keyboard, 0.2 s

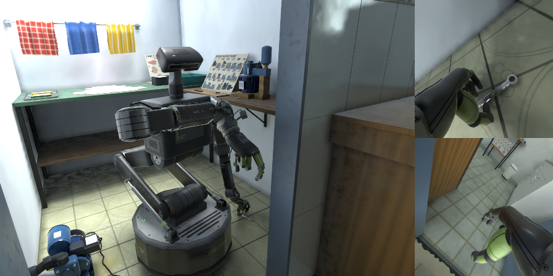R 123 376 755, 1 100 -1, 69 -1 -72, 71, tips 14 4 124, 23 90 125, 6 90 125, -9 40 66, -21 39 60. L 208 1012 1412, -2 100 -1, -76 -2 -65, 20, tips 17 -23 107, 17 -71 108, 7 -43 74, -10 -41 65, -21 -39 59. Base. Camera 1027, -1 32 95, 100 3 0

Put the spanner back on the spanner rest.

L> d23 r1 s24 i1 q2 l1 ring 0 1 1
